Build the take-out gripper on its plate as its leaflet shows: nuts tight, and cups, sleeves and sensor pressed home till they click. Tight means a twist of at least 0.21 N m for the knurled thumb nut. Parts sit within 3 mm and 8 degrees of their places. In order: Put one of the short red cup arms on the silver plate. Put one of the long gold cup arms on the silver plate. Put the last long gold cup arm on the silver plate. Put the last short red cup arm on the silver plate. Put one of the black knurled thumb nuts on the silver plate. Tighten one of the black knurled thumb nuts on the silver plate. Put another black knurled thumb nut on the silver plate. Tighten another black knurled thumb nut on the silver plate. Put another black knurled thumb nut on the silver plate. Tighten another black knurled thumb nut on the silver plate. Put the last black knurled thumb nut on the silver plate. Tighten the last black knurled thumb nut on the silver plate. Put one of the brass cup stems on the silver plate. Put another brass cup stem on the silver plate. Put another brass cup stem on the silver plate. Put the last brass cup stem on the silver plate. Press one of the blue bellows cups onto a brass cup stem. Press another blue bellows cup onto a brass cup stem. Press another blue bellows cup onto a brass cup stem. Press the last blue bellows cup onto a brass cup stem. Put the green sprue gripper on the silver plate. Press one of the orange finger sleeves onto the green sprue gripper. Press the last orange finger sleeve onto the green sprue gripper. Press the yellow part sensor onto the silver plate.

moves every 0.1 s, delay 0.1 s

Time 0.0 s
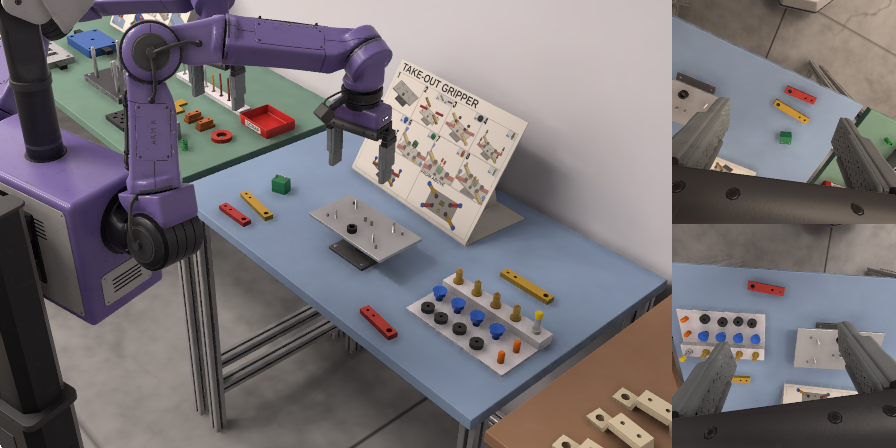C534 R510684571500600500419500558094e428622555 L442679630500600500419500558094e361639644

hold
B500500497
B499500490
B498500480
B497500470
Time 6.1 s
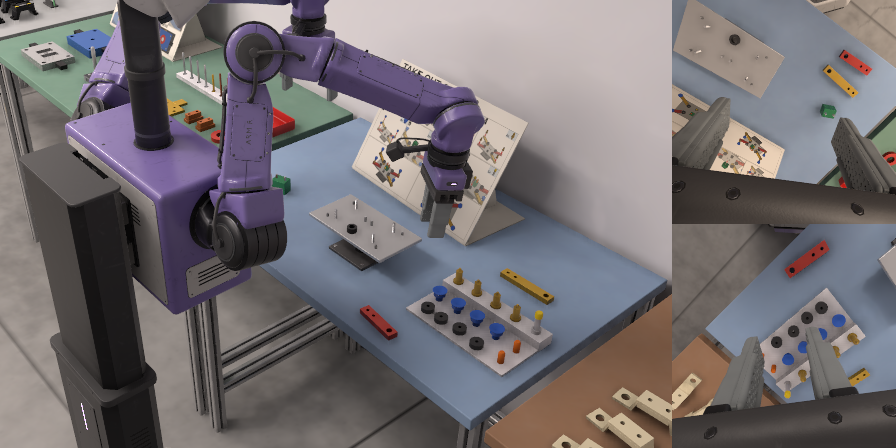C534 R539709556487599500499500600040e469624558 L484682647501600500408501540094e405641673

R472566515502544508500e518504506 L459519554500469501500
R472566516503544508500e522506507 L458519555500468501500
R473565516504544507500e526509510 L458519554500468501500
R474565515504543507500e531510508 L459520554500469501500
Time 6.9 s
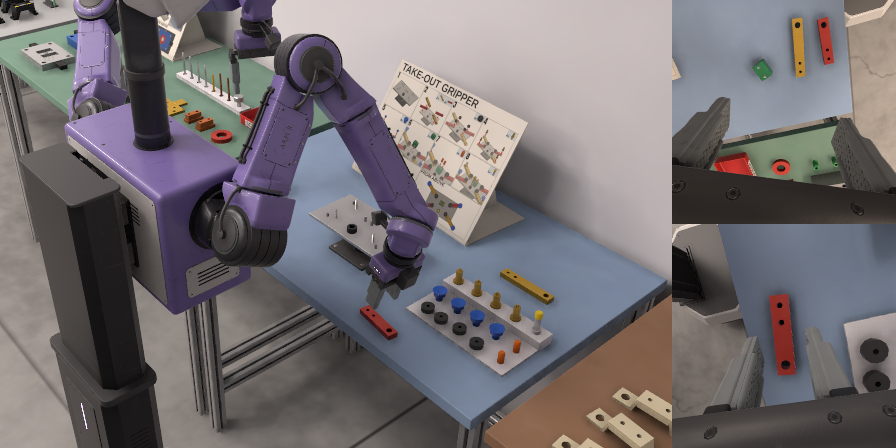C534 R522756567482595526583501556040e492631562 L457699683501600499405500469094e374655686

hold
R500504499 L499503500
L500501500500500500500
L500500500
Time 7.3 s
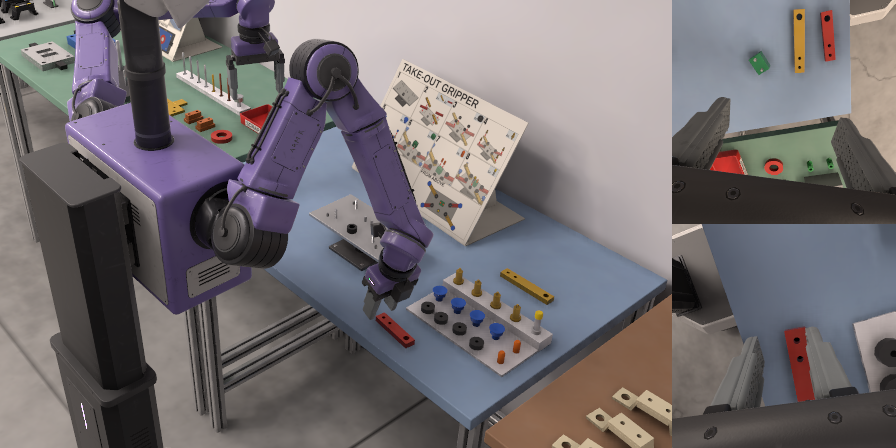C534 R522759566483595526584500554040e495632562 L457701684500600500405500468094e373656687

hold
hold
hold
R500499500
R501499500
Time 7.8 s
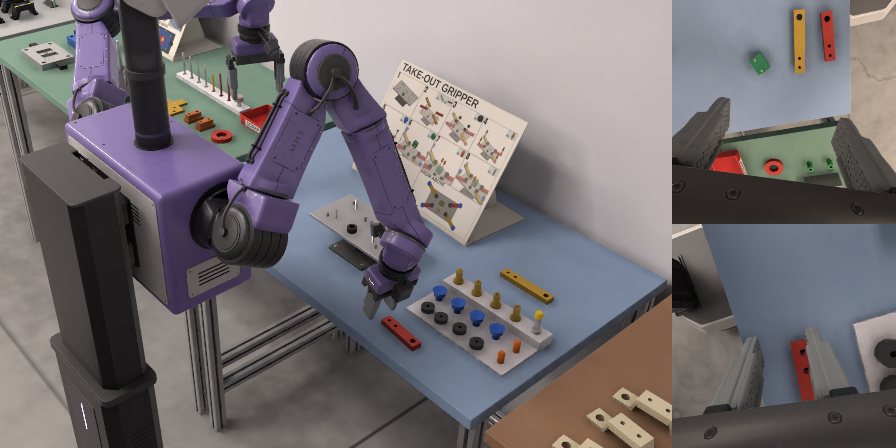C534 R522759566483595526584500554040e494632561 L457701684500600500405500468094e373656686

R505495497498500499500
R511492493494499497500
R523494484488498492500
R532500477483498488500e488508520
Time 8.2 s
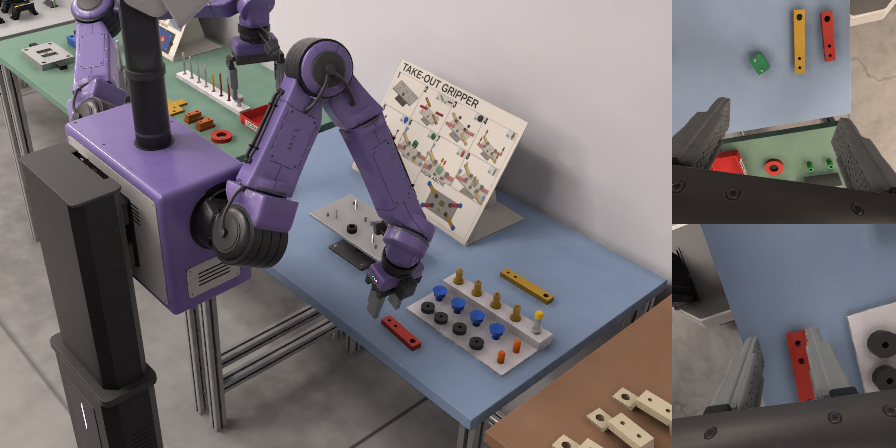C534 R526757564487597519583500555040e491632565 L457701684500600500405500468094e373656686

R526506481486498490500e499507511
R514509490e506504502
R504507497e507502499
Re503501499 L500500499
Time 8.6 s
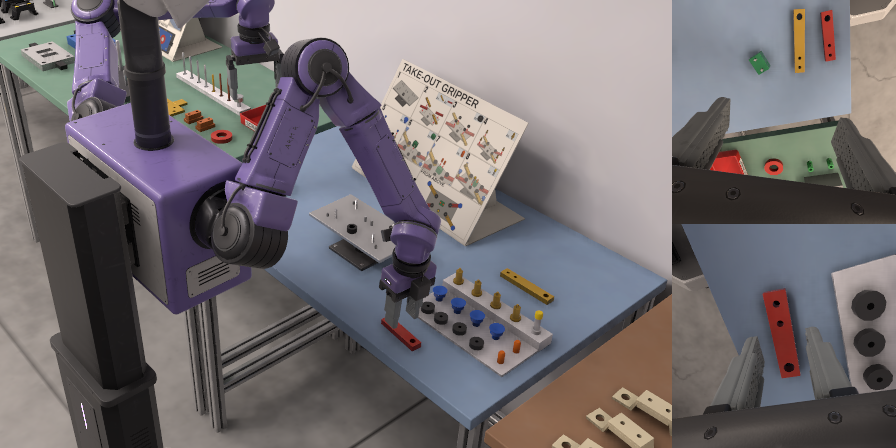C534 R532760559495600507583501556040e492634567 L457701684500600500405500468094e373656686

R500500500
hold
R500500500
R500502500
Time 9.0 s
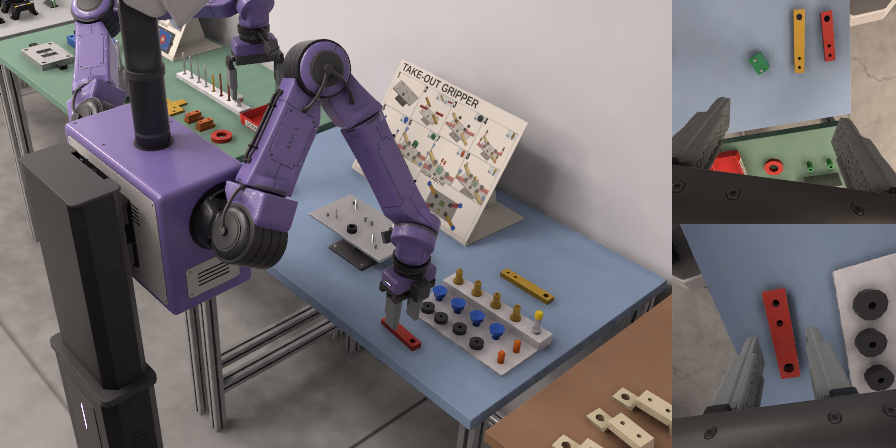C534 R532760559495600507582500557040e492634567 L457701684500600500405500468094e373656687

R500508499
R500515498500500499500
R500518498
R499517499
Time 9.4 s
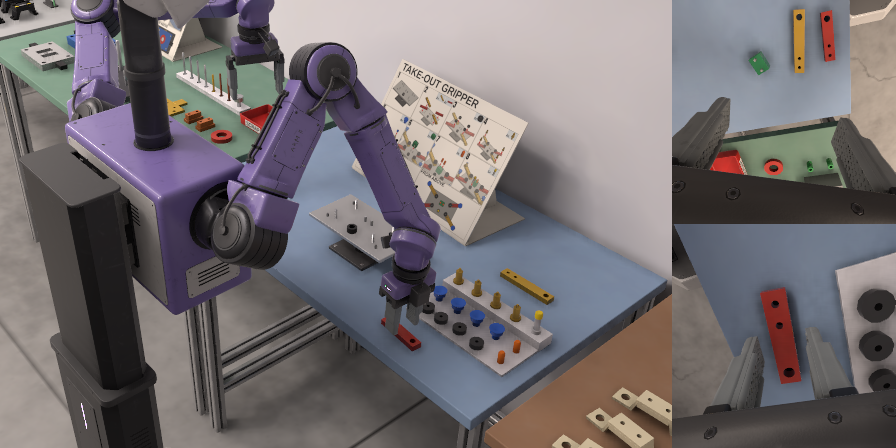C534 R532764558496600507583500556040e496636566 L457701684500600500405500468094e373656686

R500511500
hold
hold
hold
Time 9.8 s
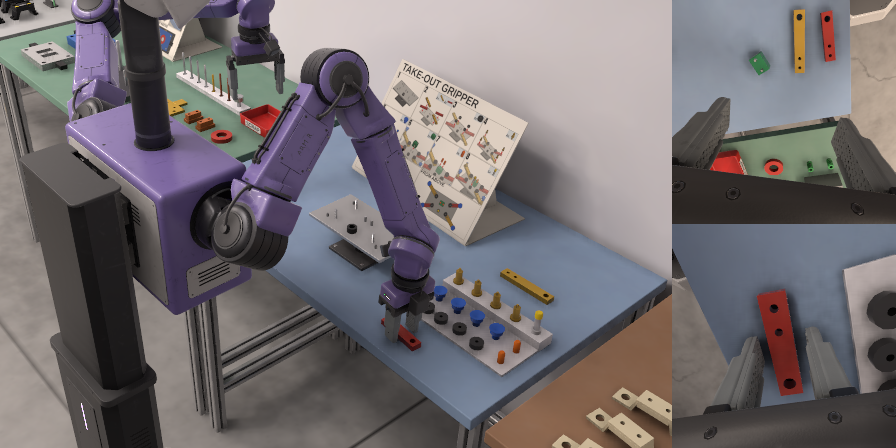C534 R532767558496600507583500556040e499637566 L457701684500600500405500468094e373656686

R500500500500500500460
R500500500
hold
hold
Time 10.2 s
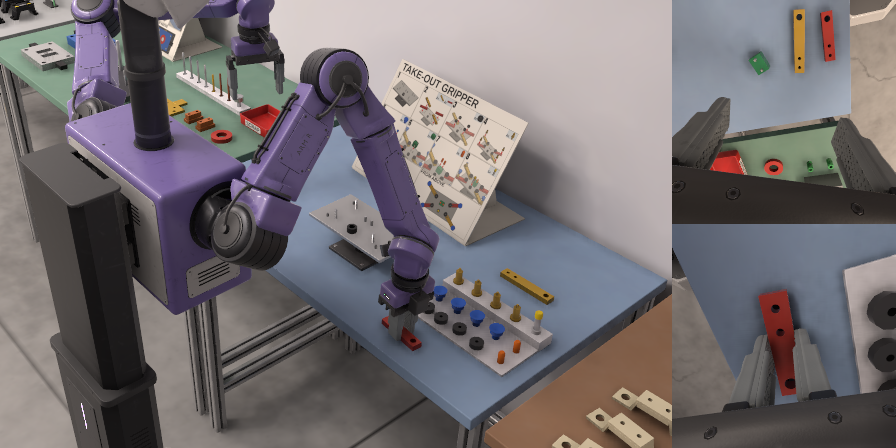C534 R532767558496600507583500556021e499637566 L457701684500600500405500468094e373656686

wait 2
R500496500
R500488500
R500476508500498500500
R501464522500494500500e465484502
R502459539499489501500e466483496
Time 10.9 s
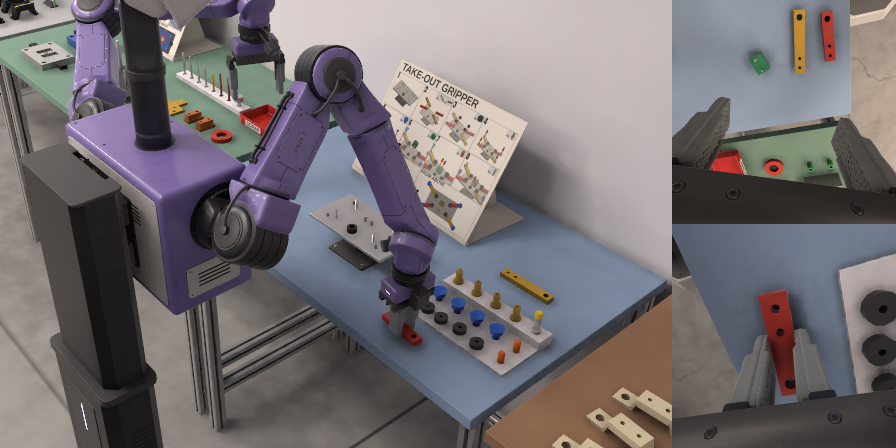C534 R533761560496600507582499558021e491634567 L457701684500600500405500468094e373656686

R504462553499486501500e475486492
R506468560500484500500e486491493
R507471564501482500500e496495494
R507472565501482500500e502498497
